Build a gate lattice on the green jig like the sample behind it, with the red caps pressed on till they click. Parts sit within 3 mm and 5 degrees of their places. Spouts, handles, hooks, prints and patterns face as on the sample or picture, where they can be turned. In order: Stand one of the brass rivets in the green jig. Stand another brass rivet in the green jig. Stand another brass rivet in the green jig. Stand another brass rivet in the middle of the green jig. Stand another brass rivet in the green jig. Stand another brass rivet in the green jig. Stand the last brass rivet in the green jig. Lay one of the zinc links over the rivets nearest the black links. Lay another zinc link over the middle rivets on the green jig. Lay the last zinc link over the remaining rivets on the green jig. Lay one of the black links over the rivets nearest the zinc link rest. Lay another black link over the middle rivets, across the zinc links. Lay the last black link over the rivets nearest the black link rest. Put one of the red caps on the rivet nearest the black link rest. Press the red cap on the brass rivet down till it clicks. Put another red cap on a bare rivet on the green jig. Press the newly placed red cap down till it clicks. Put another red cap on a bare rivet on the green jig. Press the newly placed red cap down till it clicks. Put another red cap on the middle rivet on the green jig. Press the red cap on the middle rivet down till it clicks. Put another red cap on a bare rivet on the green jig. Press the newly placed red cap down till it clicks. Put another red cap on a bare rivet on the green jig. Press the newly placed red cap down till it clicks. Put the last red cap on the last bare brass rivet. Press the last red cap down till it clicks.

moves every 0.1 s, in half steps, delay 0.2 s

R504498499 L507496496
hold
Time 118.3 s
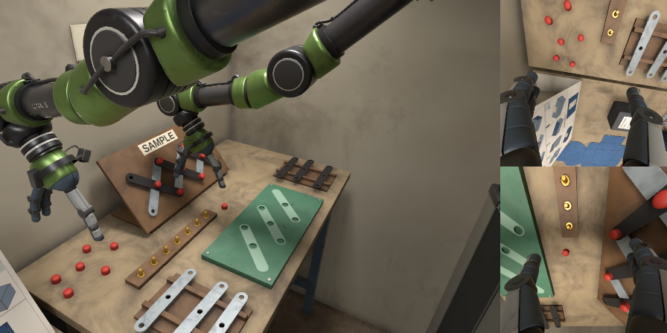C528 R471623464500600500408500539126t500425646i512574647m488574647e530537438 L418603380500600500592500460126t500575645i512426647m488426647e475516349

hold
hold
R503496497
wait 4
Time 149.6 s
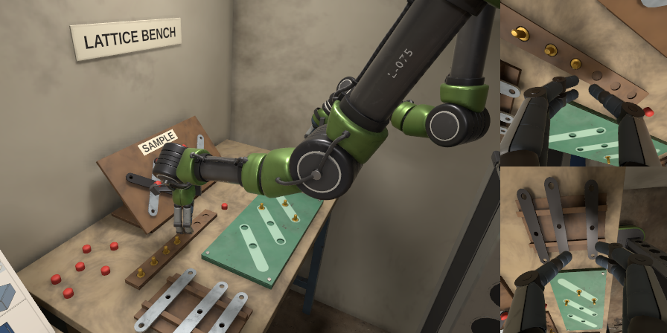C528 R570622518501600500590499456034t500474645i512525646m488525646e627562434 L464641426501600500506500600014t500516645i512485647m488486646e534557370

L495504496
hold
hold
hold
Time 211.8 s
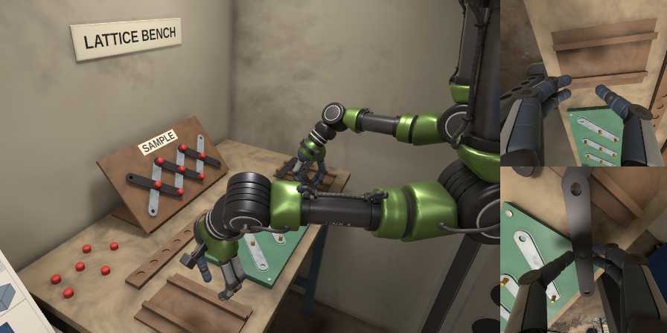C528 R554639486504600502594495532024t500479645i512520646m488520646e634562438 L492628368501600499423501564035t500526645i512474647m488474646e590561351

R414498371496410502500
R414498371496410502500
R413498369498410501500
R413498369498410501500
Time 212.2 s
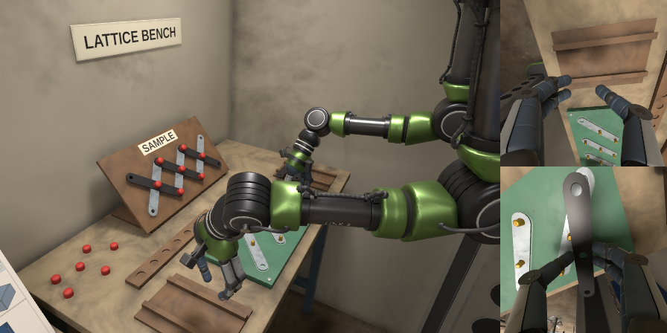C528 R541639466503600503569496572024t500479645i512520646m488520646e630563446 L491628368501600499423501564035t500526645i512474647m488474646e590561351

R413498369498410501500
R414498371498410501500
R414498371497412499500
R416500375497414499500
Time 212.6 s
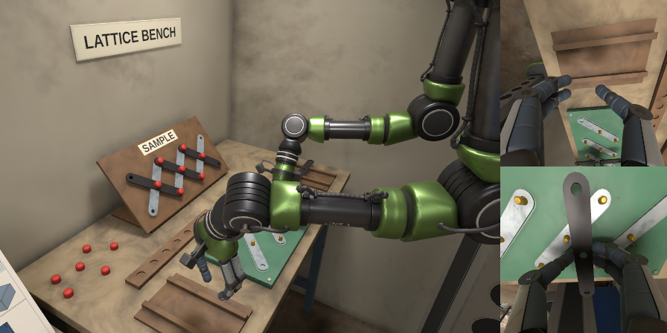C528 R528639447501600504528496596024t500479645i512520646m488520646e616564451 L491628368501600499423501564035t500526645i512474647m488474646e590561351

R423502382497420499500
R435506401498432501500
R451510424498448501500
R470512452498468501500
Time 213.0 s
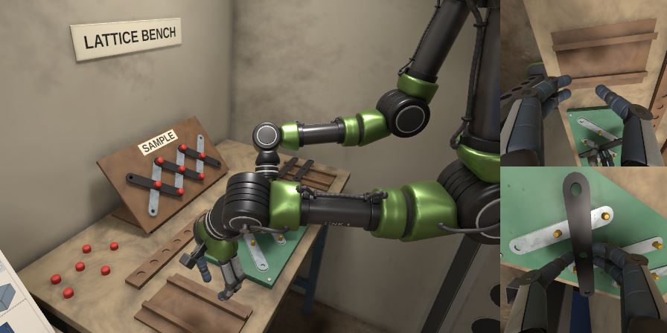C528 R515640428500600504484496599024t500479645i512520646m488520646e596561449 L491628368501600499423501564035t500526645i512474647m488474646e590561351

R487512475
hold
R499502498498498501500
hold
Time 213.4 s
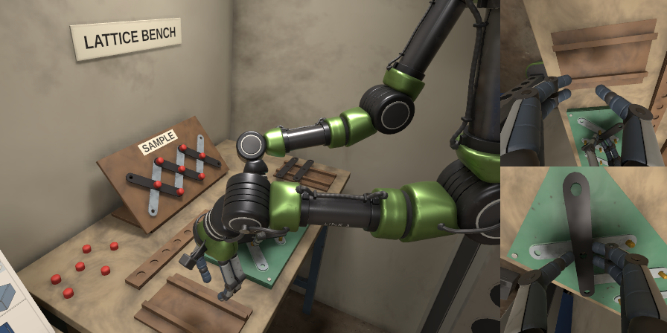C528 R511642422499600504470496595024t500479645i512520646m488520646e588559447 L491628368501600499423501564035t500526645i512474647m488474646e590561351

hold
hold
R503500501
R503502501
R504506500
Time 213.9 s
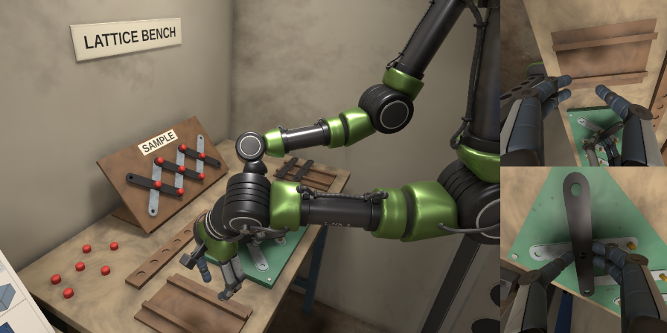C528 R511642422499600503470497595024t500479645i512520646m488520646e588559447 L491628368501600499423501564035t500526645i512474647m488474646e590561351

R504508500
R503512501
R503514501
R503514501
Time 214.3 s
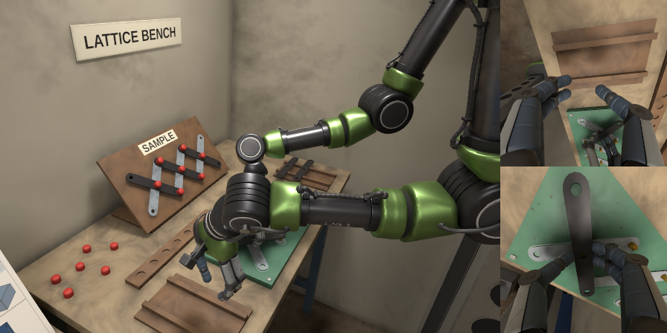C528 R511644422499600503470497595024t500479645i512520646m488520646e588559447 L491628368501600499423501564035t500526645i512474647m488474646e590561351

R502512499501500497500
hold
hold
R503504501500500500500
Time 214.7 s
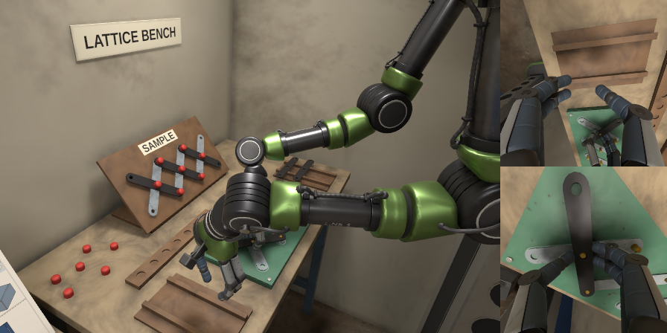C528 R511645422500600503470497595023t500479644i512520646m488520646e586559447 L491628368501600499423501564035t500526645i512474647m488474646e590561351

hold
hold
hold
R503500501t500503499i500497499m500497499
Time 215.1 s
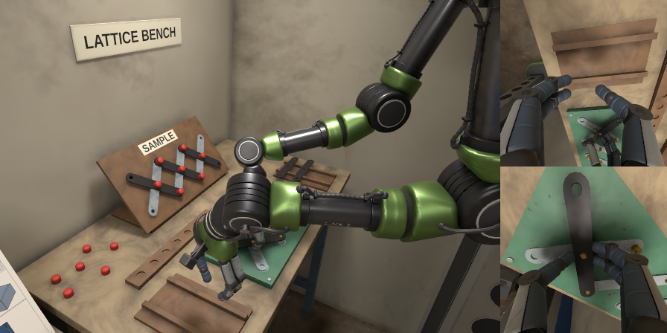C528 R511645422500600502470498595024t500479644i512520646m488520646e586558447 L491628368501600499423501564035t500526645i512474647m488474646e590561351

R503498501t500501500i500499500m500499500
Rt500498500i500501500m500501500
R502496499t500497500i500503500m500503500
R504490500t500497500i500503500m500503500
R505482504501502502500i500503500m500503500
R512474519500510500500t500498501i500503500m500503500
R519468537500522500500i500501500m500501500
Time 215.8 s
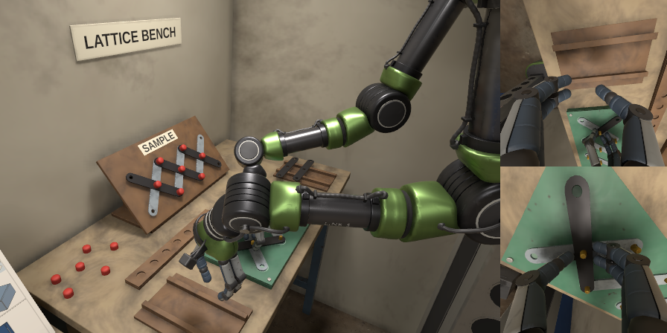C528 R511645422500600503470497595030t500476644i512523647m488523647e587559447 L491628368501600499423501564035t500526645i512474647m488474646e590561351

R533472566500542500500m500501500
R545476594500560500500 L503498501
R557484617502574499500
R561490630502582499500
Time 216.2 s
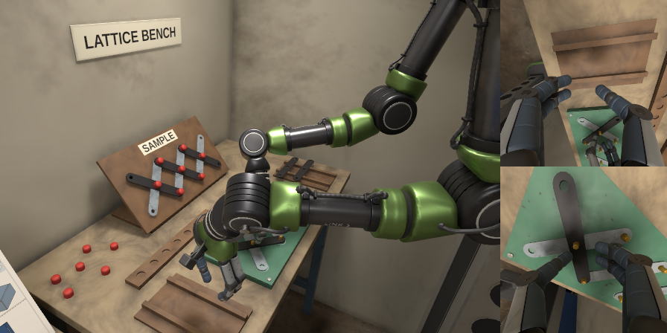C528 R514640428500600503483497599033t500474645i512525647m488525647e596562450 L491628368501600499423501564035t500526645i512474647m488474646e590561351

R567494637502586499500
R566496639503588501500
R567498641503590501500
R567498641503590501500
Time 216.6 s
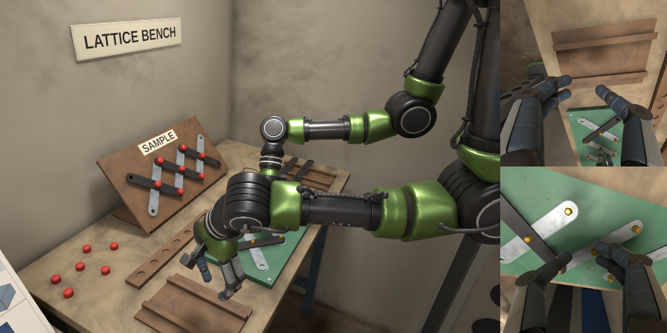C528 R523639448502600503526497596033t500474645i512525647m488525647e612564452 L492628368501600499423501564035t500526645i512474647m488474646e590561351

R567498641502590499500
R567498641502590499500
R567498641502590499500
R567496641504588498500
